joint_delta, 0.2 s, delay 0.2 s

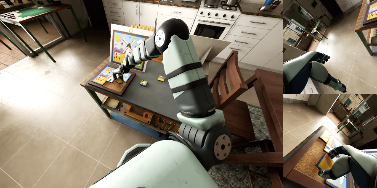R joints 129 9 9 89 -10 -10 -24, 605 -132 73, -5 9 -99, 90 43 -1, 45, tips 13 10 105, 20 68 105, 5 68 105, -8 36 47. L joints 170 63 37 111 75 -8 -42, 453 380 261, 0 0 -100, -99 -15 0, 81, tips 13 10 103, 18 -89 104, 3 -89 105, -11 -90 102. Torso joints 633. Base. Head -30 55. Camera 117 -35 575, 49 -29 -82, -50 -87 0

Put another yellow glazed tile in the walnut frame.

R407433547331476413492485t501514498i500493499m500493499r500500500 L501500500501501500501500 B500500500
